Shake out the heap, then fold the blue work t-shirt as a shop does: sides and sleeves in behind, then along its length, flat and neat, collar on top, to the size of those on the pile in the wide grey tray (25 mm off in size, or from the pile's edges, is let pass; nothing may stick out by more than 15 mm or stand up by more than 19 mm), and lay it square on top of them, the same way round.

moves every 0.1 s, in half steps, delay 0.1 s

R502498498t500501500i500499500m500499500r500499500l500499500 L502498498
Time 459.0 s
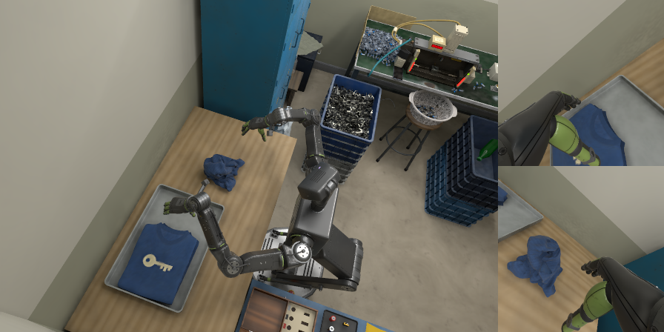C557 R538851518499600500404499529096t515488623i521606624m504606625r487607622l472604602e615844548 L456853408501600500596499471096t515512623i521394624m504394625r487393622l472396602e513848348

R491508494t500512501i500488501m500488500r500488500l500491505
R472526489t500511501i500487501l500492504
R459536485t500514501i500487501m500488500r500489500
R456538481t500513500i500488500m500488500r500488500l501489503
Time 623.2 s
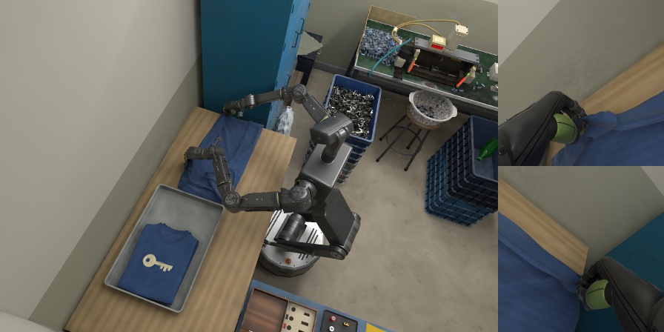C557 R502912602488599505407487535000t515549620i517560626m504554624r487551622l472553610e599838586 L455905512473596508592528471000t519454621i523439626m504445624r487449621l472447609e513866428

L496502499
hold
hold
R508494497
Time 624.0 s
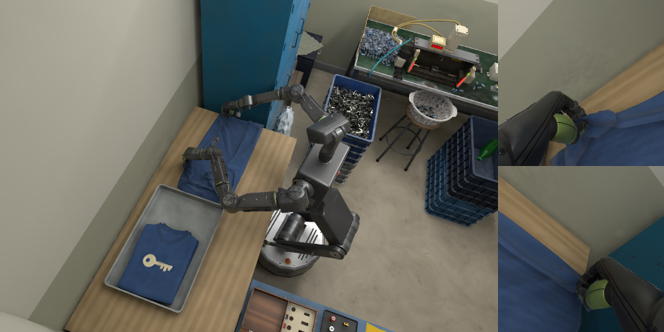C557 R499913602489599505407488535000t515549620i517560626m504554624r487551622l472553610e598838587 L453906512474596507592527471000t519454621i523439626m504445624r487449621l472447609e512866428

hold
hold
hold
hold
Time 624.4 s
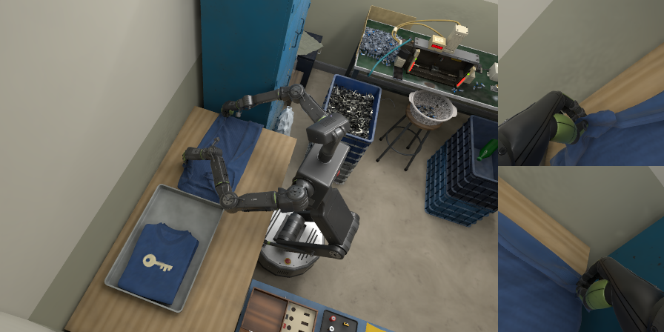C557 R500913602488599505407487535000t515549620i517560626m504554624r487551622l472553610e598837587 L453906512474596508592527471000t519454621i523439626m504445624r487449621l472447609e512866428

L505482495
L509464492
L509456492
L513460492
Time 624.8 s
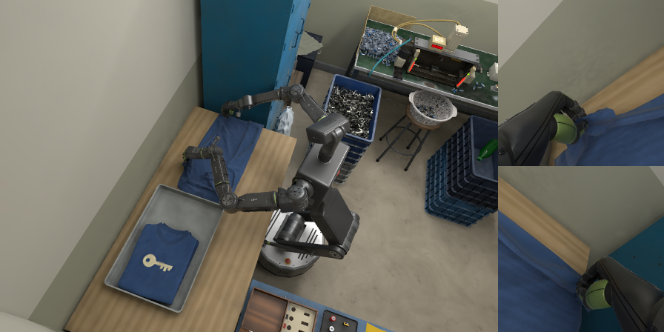C557 R500913602489599505407487535000t515549620i517560626m504554624r487551622l472553610e598837587 L454900512474596508592527471000t519454621i523439626m504445624r487449621l472447609e512864426

L523468490
L534476486
L540482483
L540484483
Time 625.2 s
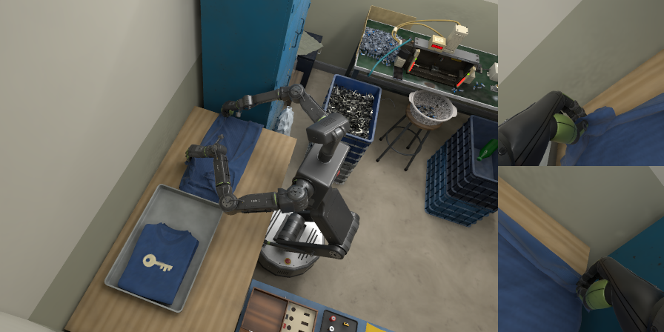C557 R500913602489599505407487535000t515549620i517560626m504554624r487551622l472553610e598838587 L460895509474596508592527471000t519454621i523439626m504445624r487449621l472447609e511863422

L525488490
hold
hold
hold
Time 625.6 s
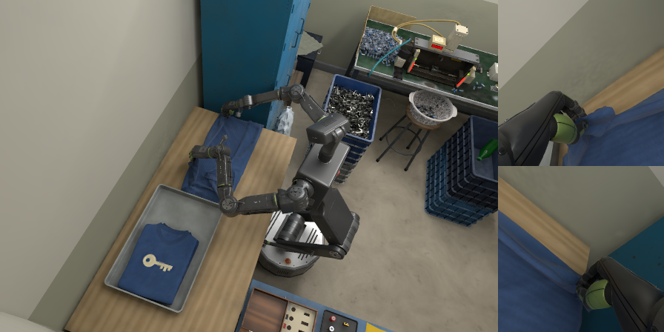C557 R500913602489599505407487535000t515549620i517560626m504554624r487551622l472553610e598838587 L463894508474596508592527471000t519454621i523439626m504445624r487449621l472447609e511863421

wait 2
L501498496
L501500494
L499500494
hold
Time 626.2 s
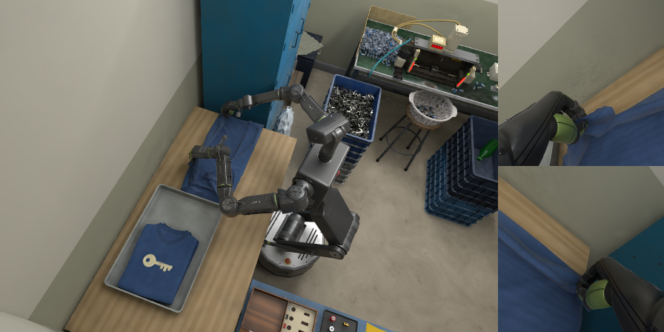C557 R500913602489599505407487535000t515549620i517560626m504554624r487551622l472553610e598838587 L463894507474596508592527471000t519454621i523439626m504445624r487449621l472447609e512863420

hold
hold
B498500500
B490498500
L504496497 B478495500
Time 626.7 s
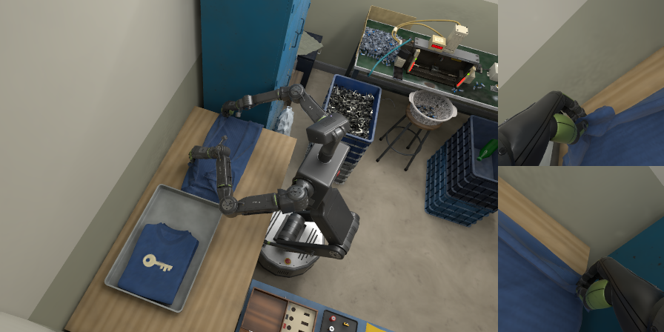C557 R500913602489599505407488535000t515549620i517560626m504554624r487551622l472553610e600837586 L463894507474596508592527471000t519454621i523439626m504445624r487449621l472447609e513863420

B472494500
B477496500
hold
hold
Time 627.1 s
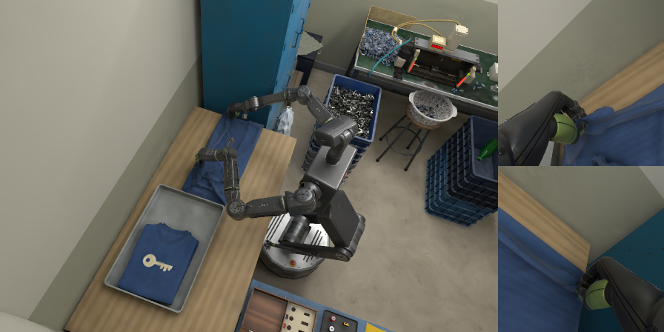C557 R512911598488599505407486535000t515549620i517560626m504554624r487551622l472553610e609837583 L475892503473596508591528471000t519454621i523439626m504445624r487449621l472447609e522863417

hold
hold
hold
hold
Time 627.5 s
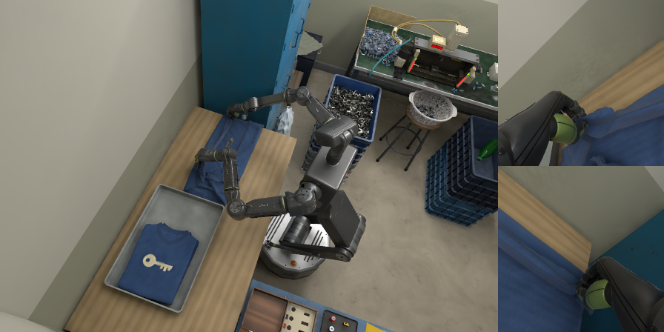C557 R508914599489599505407488535000t515549620i517560626m504554624r487551622l472553610e608838584 L471895504475596507592526471000t519454621i523439626m504445624r487449621l472447609e521863417

hold
hold
hold
hold
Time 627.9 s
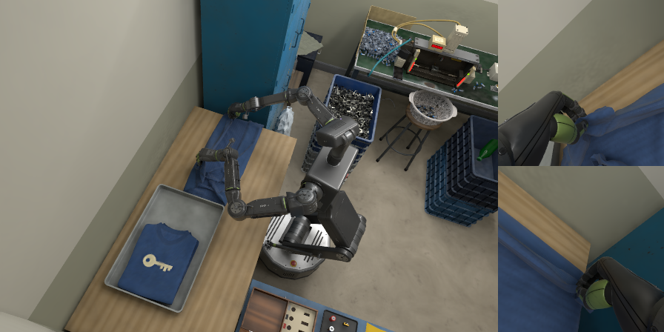C557 R509913599488599505407487535000t515549620i517560626m504554624r487551622l472553610e608838583 L473894504474596508592527471000t519454621i523439626m504445624r487449621l472447609e521863417

L517510495503500506500
L535522490504500511500
L542530486504500513500
L539530489507500515500
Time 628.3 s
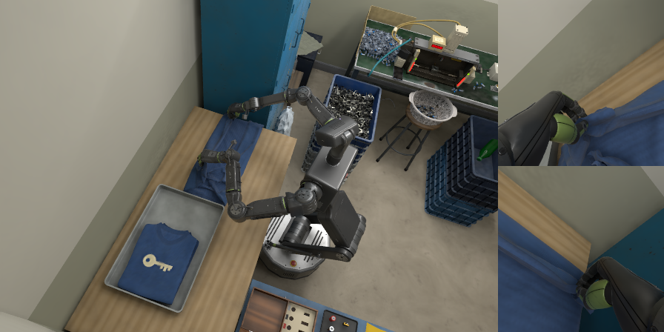C557 R509913599489599505407487535000t515549620i517560626m504554624r487551622l472553610e608837584 L477897503469595509590532471000t519454621i523439626m504445624r487449621l472447609e523868414

L533536490504500513500
L527540491504500513500
L525540491504500513500
L523536492504500511500
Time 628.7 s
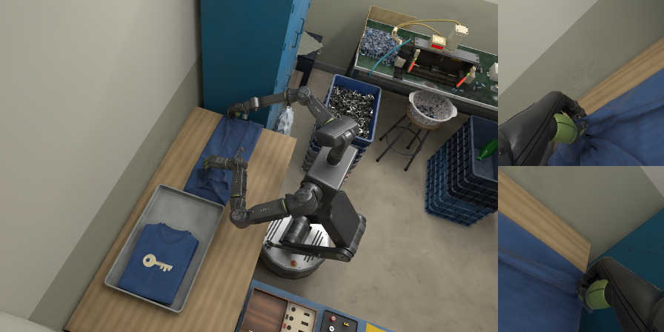C557 R509913599489599505407487535000t515549620i517560626m504554624r487551622l472553610e608838583 L483905501459590513586543473000t519454621i523439626m504445624r487449621l472447609e526874410

L515520493503500508500
hold
Lt500477488
hold
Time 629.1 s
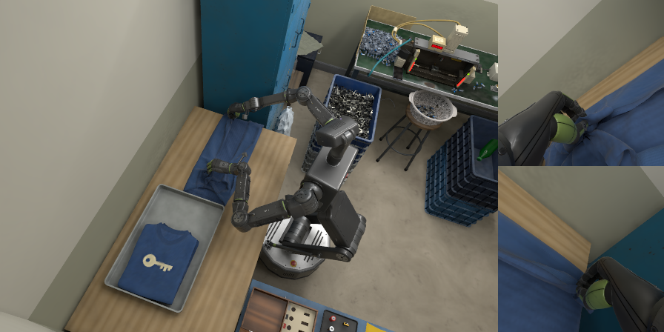C557 R509913599489599505407487535000t515549620i517560626m504554624r487551622l472553610e608838583 L485909500455588515584547473000t519453621i523439627m504445624r487449621l472447609e527877409

hold
Lm501507497
Li497523491
hold
hold
Lt500477487m500508496
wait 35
L504500497
R504500499 L514504498501500506500e500500500
R504502499 L524506496502500512500
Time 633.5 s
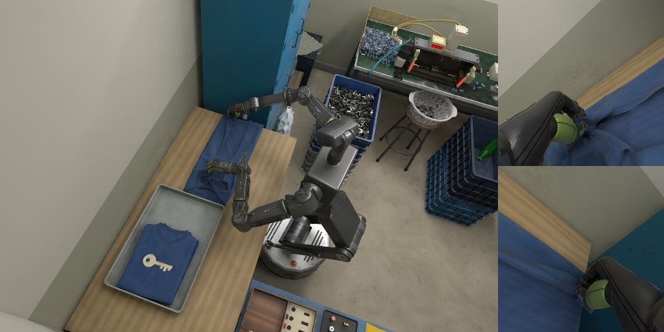C557 R509913599488599505407487535000t515549620i517560626m504554624r487551622l472553610e608838584 L486910500454588515583548473000t519453621i522439627m504445624r487449621l472447609e527877409

R504504499 L528506495504500513500
R504504499 L530510495504500511500
R504504497 L524510496502500512500
R504504497 L520510496504500509500
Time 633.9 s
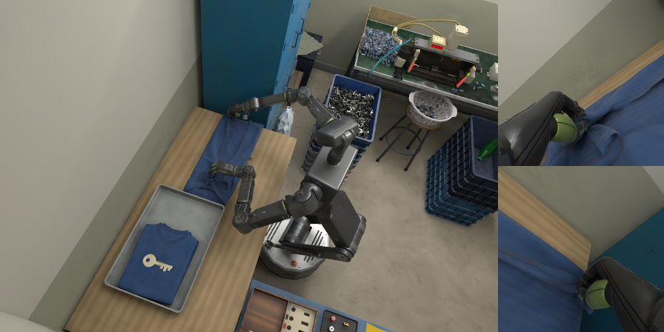C557 R510914599488599505407487535000t515549620i517560626m504554624r487551622l472553610e608838584 L491912499446582517578557475000t519453621i522439627m504445624r487449621l472447609e529880408

R504504497 L520510496503500508500
R504504497 L518510497503500508500
L512504498501500506500
hold
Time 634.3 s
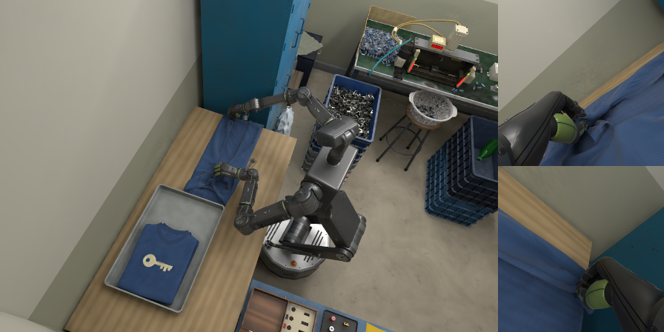C557 R510915599488599505407487535000t515549620i517560626m504554624r487551622l472553610e608839584 L495914499442579518575561476000t519453621i522439627m504445624r487449621l472447609e531883408

hold
L500498498
hold
hold
hold
L500498498
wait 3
R504498497 L488480502499500496500
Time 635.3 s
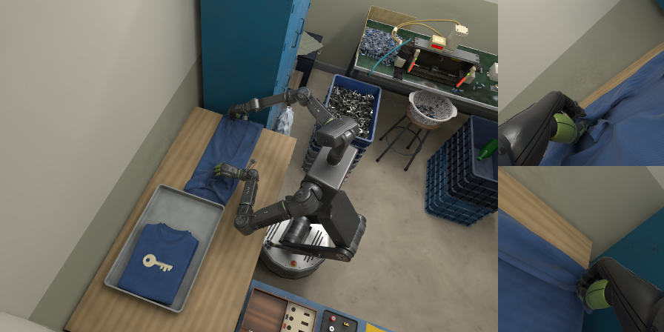C557 R510915599489599505407487535000t515549620i517560626m504554624r487551622l472553610e608839584 L494914499442579518575561476000t519453621i522439627m504445624r487449621l472447609e531883408

L475460507498500490500
L469450508498500486500
L467452510496500487500e479464510
L458452514496500487500e477460516
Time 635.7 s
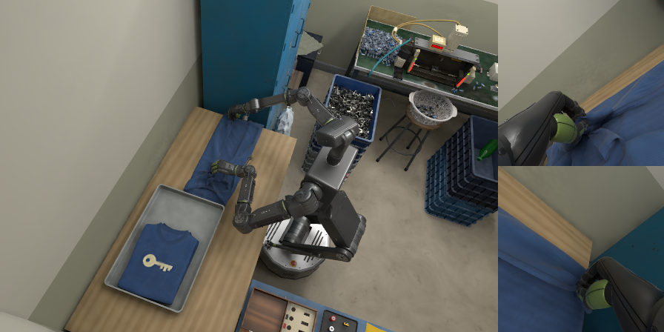C557 R510916599489599505407487535000t515549620i517560626m504554624r487551622l472553610e608839584 L489907500448584517580555475000t519453621i522439627m504445624r487449621l472447609e527877409

L446450518496500487500e477460520
L442450518496500487500r500501500e482464524
L440450519498500488500e483462528
L434464520499500492500
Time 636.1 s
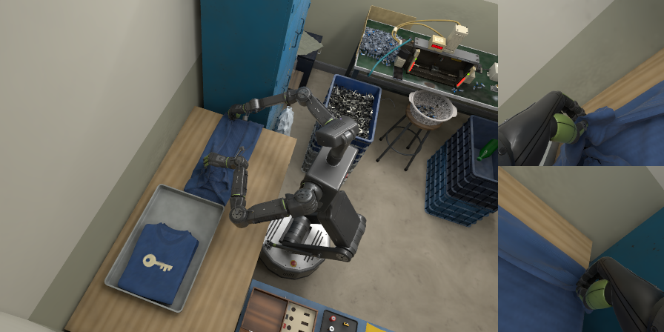C557 R510915599489599505407487535000t515549620i517560626m504554624r487551622l472553610e608839584 L477897504457589514585546473000t519453621i522439627m504445624r487449621l472447609e523868414

R502498498 L429478523499500494500
L425484524499500496500
L425488524500500498500
L429500521
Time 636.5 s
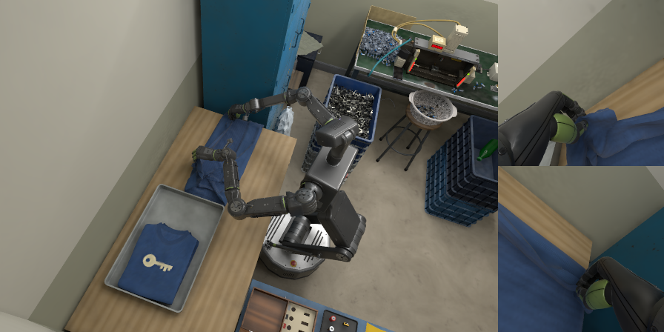C557 R510915599489599505407487535000t515549620i517560626m504554624r487551622l472553610e608839584 L461892509461591513587541473000t519453621i522439627m504446624r487450621l472447609e521864423

L434514520500500500500
L436520520
L440520517e504490554
L465512508
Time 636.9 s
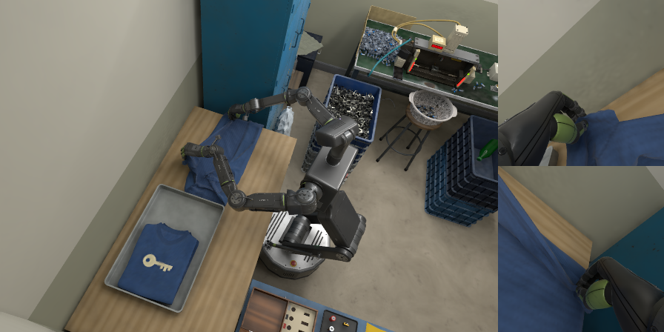C557 R510915599488599505407487535000t515549620i517560626m504554624r487551622l472553610e608839584 L446896514462592513587540472000t519453621i522439627m504446624r487450621l472447609e522863433

hold
L501500496
L501500496
hold
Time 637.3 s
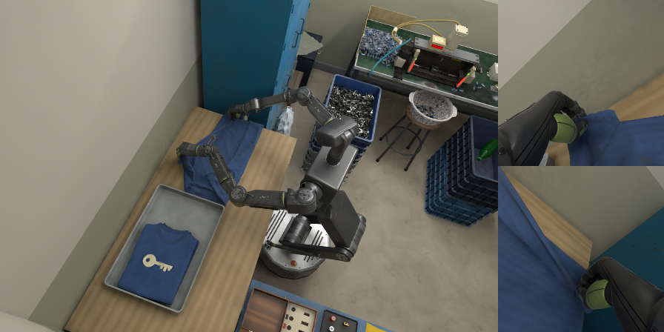C557 R510915599488599505407487535000t515549620i517560626m504554624r487551622l472553610e608839584 L443896515461591513587541472000t519453621i522439627m504446624r487450621l472447609e522862434

hold
hold
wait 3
R499488496
R497480494
